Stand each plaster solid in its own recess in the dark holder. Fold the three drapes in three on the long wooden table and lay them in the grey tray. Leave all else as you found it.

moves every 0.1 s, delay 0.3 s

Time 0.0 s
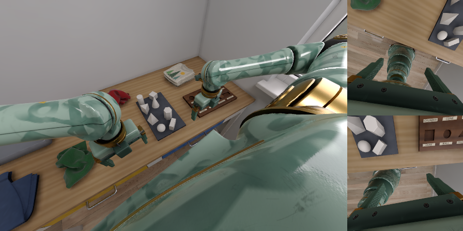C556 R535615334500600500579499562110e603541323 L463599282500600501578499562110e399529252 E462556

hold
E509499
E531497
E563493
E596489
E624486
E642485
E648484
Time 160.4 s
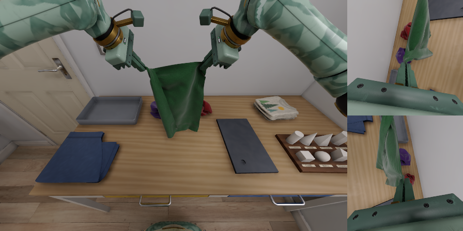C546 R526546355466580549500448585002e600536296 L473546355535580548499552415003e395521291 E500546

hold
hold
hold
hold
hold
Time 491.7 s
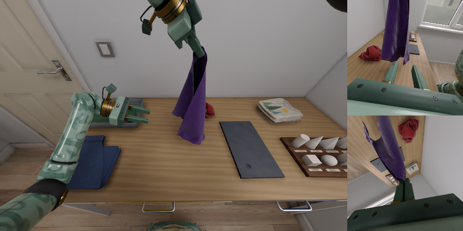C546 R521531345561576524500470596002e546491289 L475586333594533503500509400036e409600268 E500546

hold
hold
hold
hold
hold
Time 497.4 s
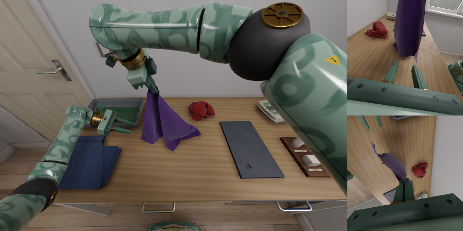C546 R480564345526592528500471596002e529515296 L449616341590543503500507400036e405597268 E500546

R488500499501499503500 L498507502
L499503501
R498500500 L500501500
hold
hold
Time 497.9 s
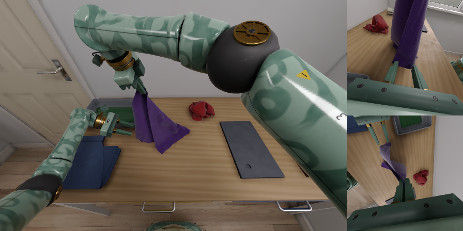C546 R471565345520594529501470595002e523517294 L448622343589545502499505400036e406597270 E500546

R501499499
hold
hold
hold
hold
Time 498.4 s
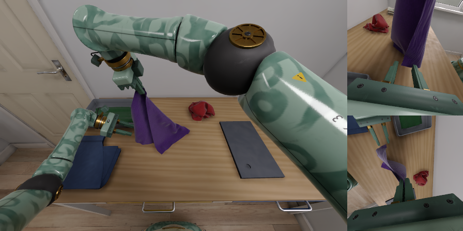C546 R471565345520594529501470595002e523518294 L448622343589545502499505400036e406597270 E500546

hold
hold
hold
hold
hold
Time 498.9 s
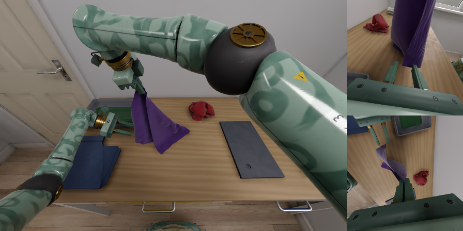C546 R471565345520594529501470595002e523518294 L448622343589545502499505400036e406597270 E500546

hold
hold
hold
hold
hold
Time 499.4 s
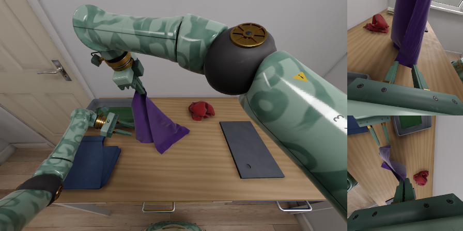C546 R471565345520594529501470595002e523518294 L448622343589545502499505400036e406597270 E500546

hold
hold
hold
hold
hold
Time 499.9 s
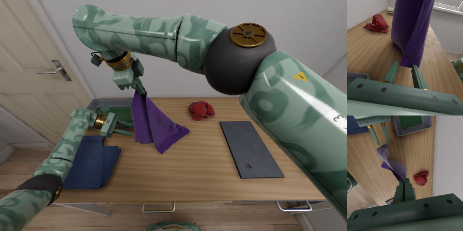C546 R471565345520594529501470595002e523518294 L448622343589545502499505400036e406597270 E500546

hold
hold
hold
hold
hold
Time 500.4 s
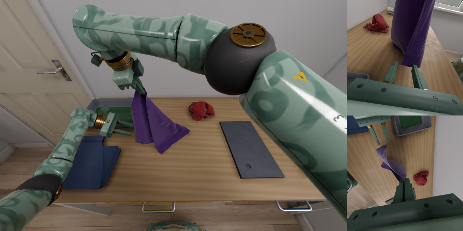C546 R471565345520594529501470595002e523518294 L448622343589545502499505400036e406597270 E500546

hold
hold
hold
hold
R500499499499495499500 L495498499
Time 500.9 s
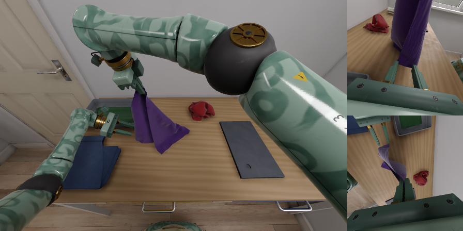C546 R471565345520594529501470595002e523518294 L448622343589545502499505400036e406597270 E500546

R500499499498490497500 L489496499
R500500500497485495500 L484495500
R500500500496482494500 L482495500
R500499499495479494500 L481494500
R500499499496479493500 L481494499
R500499499496479493500 L483495499
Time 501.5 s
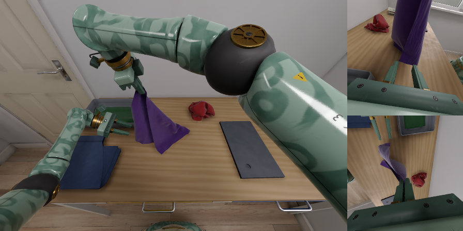C546 R471565345520594529483474595002e523519295 L443621343589545502499505400036e403595270 E500546

R500500499496479493500 L486496499
R501499500495479493500 L492497500
R501499500495479493500
R500499499496479494500
R500500499496479494500
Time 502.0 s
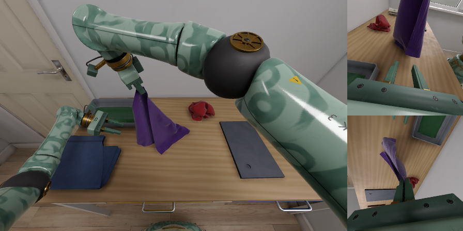C546 R471565345520594529446486583002e523521295 L434619343589545502499505400036e399591271 E500546

R500500499496483495500
R500499500498488496500
R500499500499493498500
hold
hold
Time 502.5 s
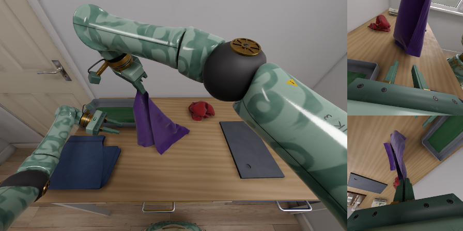C546 R471565345520594529420498560002e523522296 L434618343589545502499505400036e399591271 E500546

hold
hold
hold
hold
hold
hold
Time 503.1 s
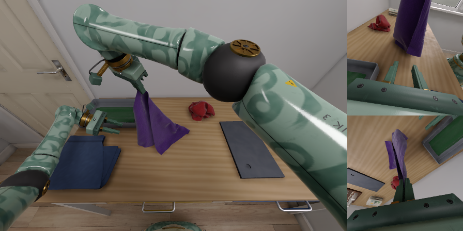C546 R471565345519594529418500557002e524523296 L434618343589545502499505400036e399591271 E500546

hold
hold
hold
hold
hold
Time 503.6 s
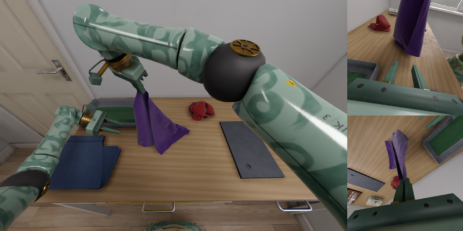C546 R471565345519594529418500557002e524523296 L434618343589545502499505400036e399591271 E500546

hold
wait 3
R501500496 L501500497499502500500
R501500493 L503499495499504500500
R502499489 L504498492499508500500
R502499486 L505498490499510500500
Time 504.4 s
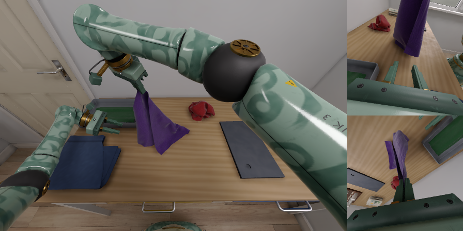C546 R471565345519594529418500557002e524523296 L434618343589545501498505400036e399591271 E500546

R502500483e510491503 L505498489499511500500
R502500481 L506498489499512500503
R503500480 L505498488498512500500
R503500480 L505499489498511500500
R502500481 L505498489499511500500
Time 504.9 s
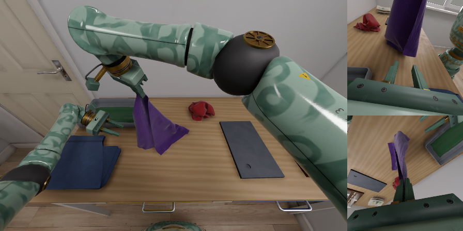C546 R472565338519594530418499557002e529519298 L437618338588545485481503402039e400588275 E500546

R502500481 L505498489499512500500
R502500480 L505498489499512500500
R503500481 L505498489498511500500
R502500482 L504498491499508500500
R502500484 L502499494499506500500
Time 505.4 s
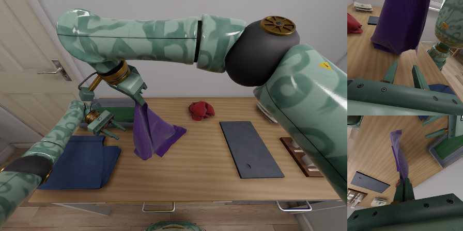C546 R473565328519593530418499557002e533516298 L439617332583544465461501408039e401584280 E500546

R501500488
R501500491 L500501498
hold
hold
hold
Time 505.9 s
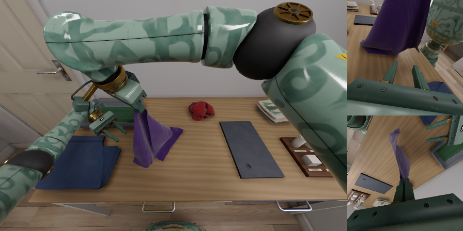C546 R473566321519594529418499557002e535513298 L440617330579544457452500412039e402583281 E500546

hold
hold
hold
hold
hold
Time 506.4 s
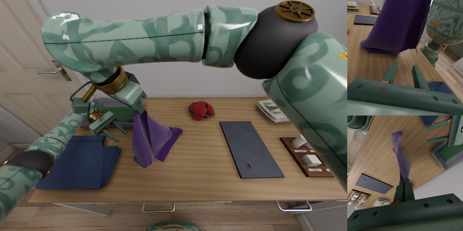C546 R473566320520594529418499557002e535513298 L440617330579544457453500412039e401583281 E500546

L502500496
L505500491500499500500e491506489
L507501485500498499500
L509501481500497498500
L509501479500497498500
L510501479499497498500
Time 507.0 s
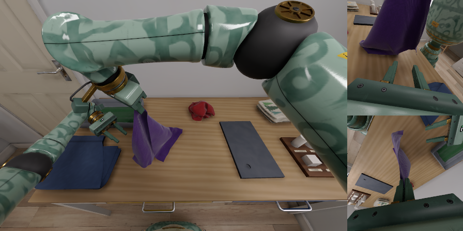C546 R473566320519594529418500557002e535513298 L441617327579544458453500411039e398585277 E500546

L510502480499497498500
L510502480499497498500
L511502481
L512503483500498499500
L515505486
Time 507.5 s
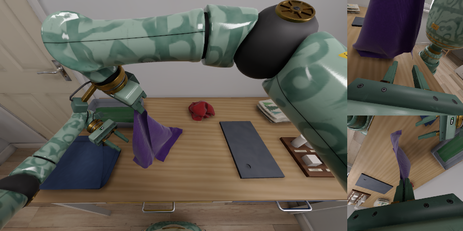C546 R473566320519594529418499557002e535513298 L446618317583541462459500409039e394592264 E500546

L516507488
L518508490
L518508491e512512493
L517507493
L514506494
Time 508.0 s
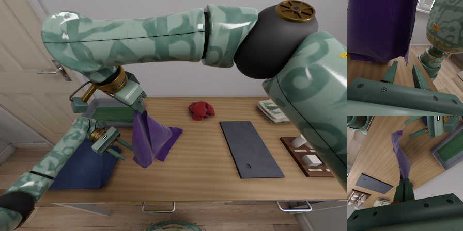C546 R473566320520594529418499557002e535513298 L453621309584540464461501408039e396598257 E500546

L511504495
L508503496
hold
L501500499
hold
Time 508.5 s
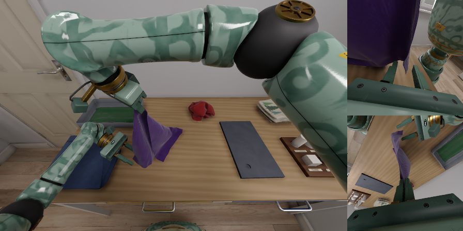C546 R473566320520594529418499557002e535513298 L461625306584540464461500408039e400602254 E500546

hold
L501500499500500499489
L501500497500500499478
L501500496
L501500497500500501491
L501500497
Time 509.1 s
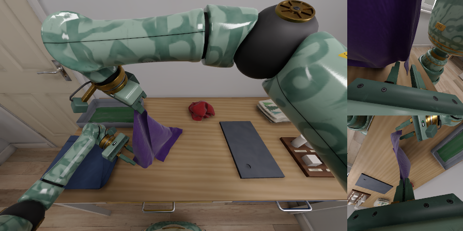C546 R473566320520594529418499557002e535513298 L462625305585539464461501408017e401602254 E500546

hold
L500499499
hold
L500499500500500500495
hold
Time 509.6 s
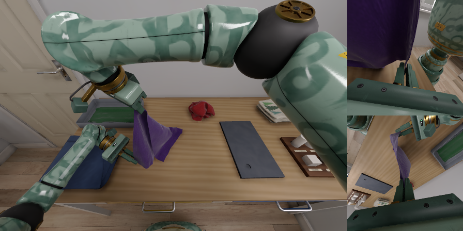C546 R473566320520594529418499557002e535513298 L462625304584540464461500408007e400602253 E500546

hold
L500500499
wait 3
R505495502500501501500 L500494503501499501500
R510491505501503503500 L499487507503497503500
R517486508502505505500 L499479511505496505500
R521483510502506506500 L499474513506495505500
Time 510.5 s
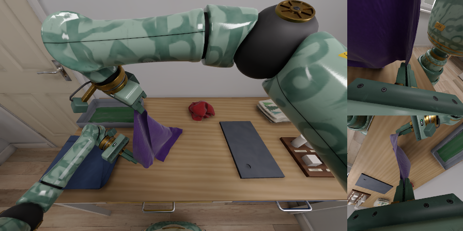C546 R473566320519594529418499557002e535512298 L462625304584540464461500408002e400602253 E500546

R523482512502506506500 L498472515506495506500
R523483512502507506500 L498471516506494506500e495492509
R522484512502507507500 L499471516506494506500
R521484511502507507500 L500471516507494507500
R521485511502506506500 L500472515507495507500
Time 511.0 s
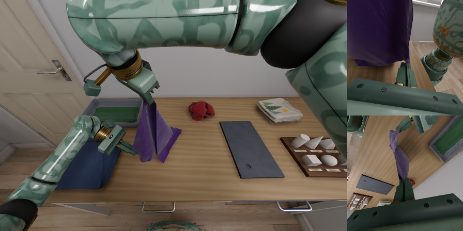C546 R483558326513594531424490564002e549508300 L461613311582551475468506405002e396598256 E500546

R521486512502506506500 L500472515506495506500
R520487512502507507500 L500471516506494506500
R520488512503507507500 L500471516507494507500
R520489511503507506500 L500472516507494507500e499487517
R519489511502507506500 L501472516507494506500
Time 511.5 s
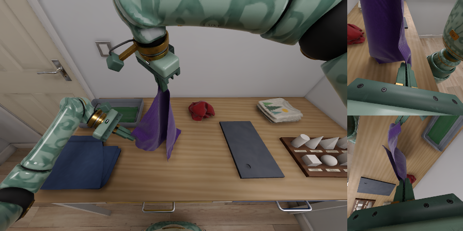C546 R494550332505594533434478572002e563506300 L461598320577562490477513404002e393591264 E500546

R519490511502506507500 L501472516506494506500
R519490511503506507500 L501472516506494507500
R518491511503507507500 L502472516507495507500
R518492511502507506500 L502472516507495506500
R517494512502507506500 L503473516507494506500e506482519
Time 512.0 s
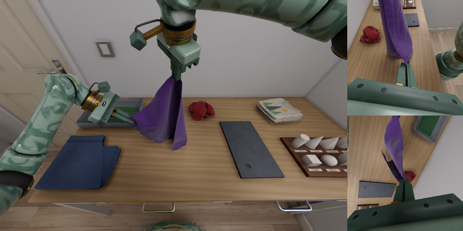C546 R505545338498593537447467578002e575507298 L461583328569572506485522404002e392582274 E500546

R517494511503506507500 L503474517507494507500e507482519
R517495511503506507500 L504474516507494507500e507480519
R516495511502507507500 L504474516506494506500
R515496511502507507500 L504474516507494506500
R515497511503506507500 L503475516507495507500
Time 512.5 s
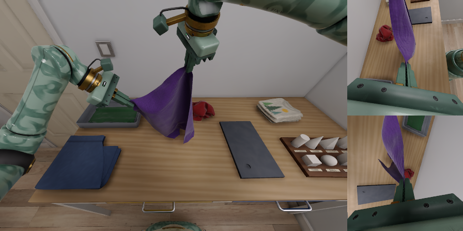C546 R514541344492590542461458582002e585509297 L462569337558578521491532406002e395572284 E500546

R515498510503506506500 L505475516507495507500
R515499511503507506500 L506475516507494506500
R514500511502507507500 L506476516507494506500
R513501511502507507500 L506477516507494507500
R513502511503506507500 L507478516507494507500e517481514
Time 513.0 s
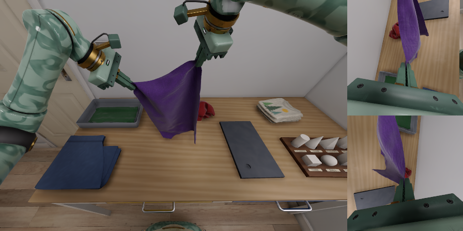C546 R522540350486587547476451584002e593513295 L465556346546581536496542409002e399560293 E500546

R513503510503506507500 L507479515507494506500
R511504509502506506500 L507482514506495505500
R508504507502505505500 L505485512505496505500
R506504506502504504500 L504490509504497504500
R504502504 L504493505503498503500
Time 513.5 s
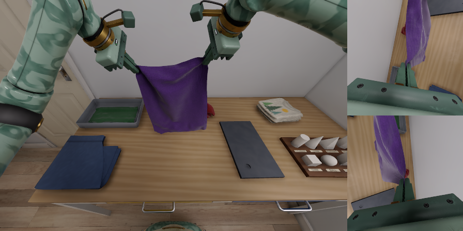C546 R529541356482583553493445583002e599518293 L468545354532581549500552415002e407549299 E500546

R502501501500501501500 L502496502
R501500500 L500498500
hold
hold
hold
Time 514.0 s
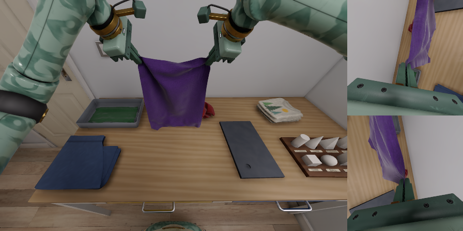C546 R531543359480581555500444583002e601520293 L470541358525580554500556417002e410546301 E500546

hold
hold
hold
hold
hold
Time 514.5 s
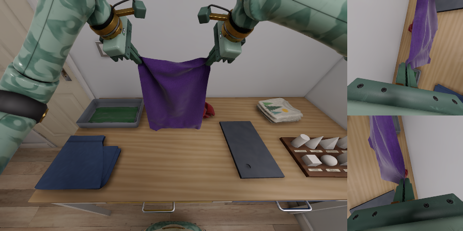C546 R532543359480581555500444583002e601520293 L470541358525580554500556417002e410546301 E500546

hold
hold
hold
hold
hold
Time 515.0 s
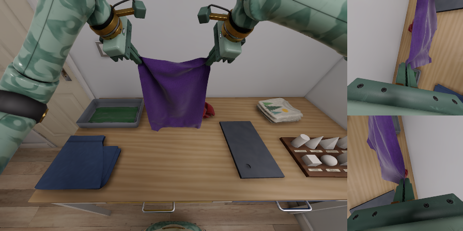C546 R532543359480581555500444583002e601520293 L470541358525580554500556417002e410546301 E500546

hold
hold
hold
hold
hold
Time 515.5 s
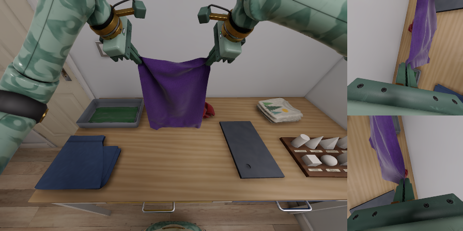C546 R532543359480581555500444583002e601520293 L470541358525580554500556417002e410546301 E500546

hold
hold
hold
hold
hold
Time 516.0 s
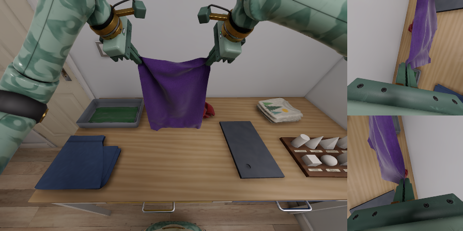C546 R532543359480581555500444583002e601520293 L470541358525580554500556417002e410546301 E500546

hold
hold
hold
hold
hold
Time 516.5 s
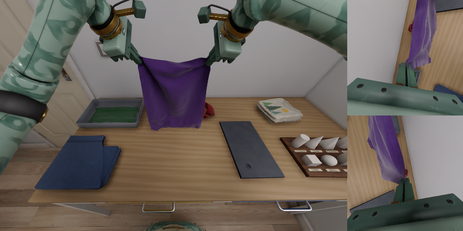C546 R532543359480581555500444583002e601520293 L470541358525580554500556417002e410546301 E500546

hold
hold
R500503499499500500500 L499503500499500500500
R501507499497500500500 L499507501497500500500
R502512498494500500500 L498512500495500500500
R502515497493500500500 L498515499494500500500
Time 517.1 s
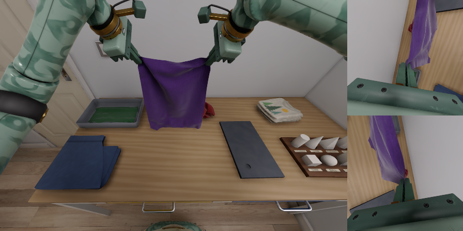C546 R532543359480581555500444583002e601521293 L470541358525580554500556417002e410546301 E500546

R502516495494500500500 L497516498494500500500
R502515493494500500500 L497515496494500500500
R503513491495500500500 L497513492495499500500
R503510488496500500500 L498512489496499500500
R502507486 L499509486497500500500e495506497
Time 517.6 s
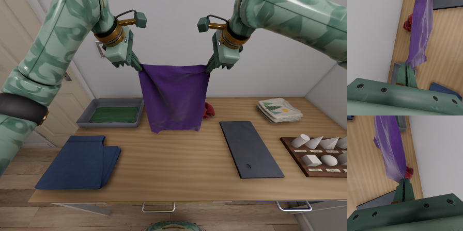C546 R532551357480587546500453589002e601523293 L469549357525585545500547412002e409548300 E500546

R501505484498500500500 L499506485
R501505483 L499505483499500500500
R500504482 L499505482498500500500
R500504482499500500500 L500504482
R500504482498500500500 L500503482
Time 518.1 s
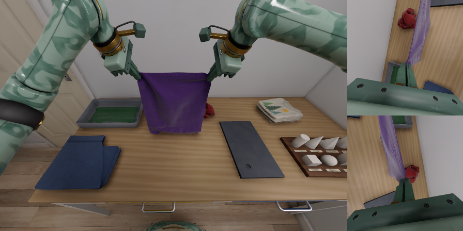C546 R533555350480589542500457590002e605524291 L468554351525587542501543410002e405551298 E500546

R500504482 L500504482499500500500
R500504482 L500504482498500500500
R501504483499500500500 L500504482
R500504483498500500500 L500504482498500500500
R500504483 L500504483
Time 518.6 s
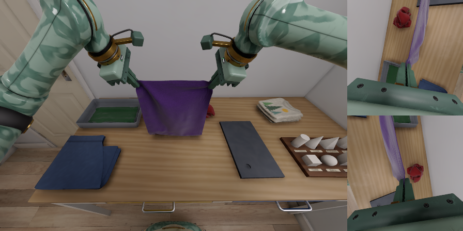C546 R533558341480589540500459591002e608524288 L468556341525588540500541409002e400550296 E500546

R500505483499500500500 L500505483
R500507484499500500500 L500507483499500500500e495504496
R500508485498500500500 L500508484
R500510486 L500509486498500500500
R500510486 L500510486
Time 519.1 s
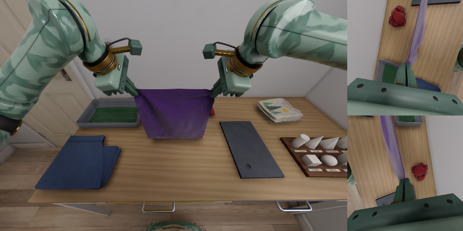C546 R533560332480590539500460592002e611524286 L468559333525589538501540408002e396550293 E500546

R501511486499500500500 L500511486
R501511485498500500500 L500511486499501500500
R500511486 L500511486498501500500
R500511486499500500500 L500511486498500500500
R500511486499500500500 L500511486
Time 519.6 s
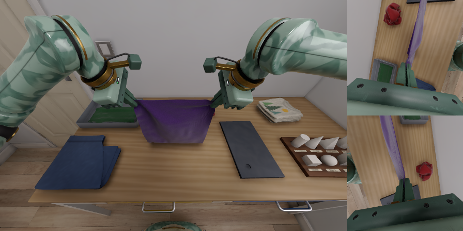C546 R533566325480591537500463593002e613526285 L468565325525590537500538407002e394552291 E500546

R500511486498500500500 L500511486499500500500
R500511486 L500511485e498508496
R500510487 L500511486498500500500
R500508489499500500500 L500509489
R500506492 L500506492
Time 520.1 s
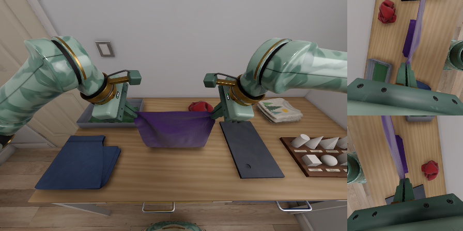C546 R533572318480592535500465594002e615528284 L468571318525590535500536407002e391555288 E500546

R500503495 L499503495
R500501498
hold
hold
hold
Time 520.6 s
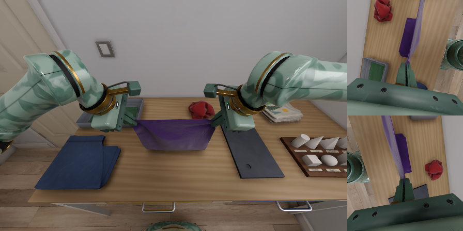C546 R533575314480592534500465594002e615529283 L468574315525591534500535406002e390557287 E500546

hold
hold
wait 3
R500503503 L500503503499500500500
R501506507499500500500 L500507508
R501511512498500500500 L500511513498500500500
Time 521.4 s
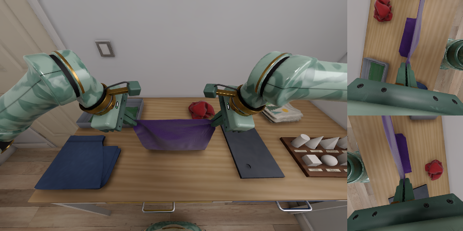C546 R533575315480592534500466594002e615529283 L468573315525591534500535406002e390557287 E500546

R501513516498500500500 L500513516498500500500
R500515518498500500500 L500514517498500500500
R500515518498500500500 L500515517498500500500
R500515517498500500500 L499515517498500500500e508516499
R501515517498500500500 L499515517498500500500e509516499
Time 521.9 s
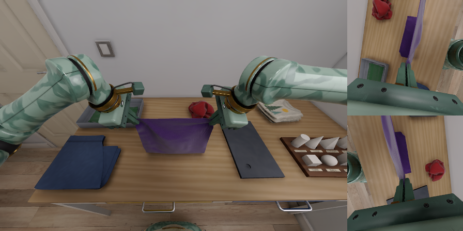C546 R534581321480593531500468595002e614533285 L468579322525592530500531405002e392562287 E500546

R501515517498500500500 L500515517498500500500
R500515517498500500500 L500515517
R500514517498501500500 L500514517498500500500
R500514517498501500500 L499514517
R500515517498500500500 L500515517498500500500
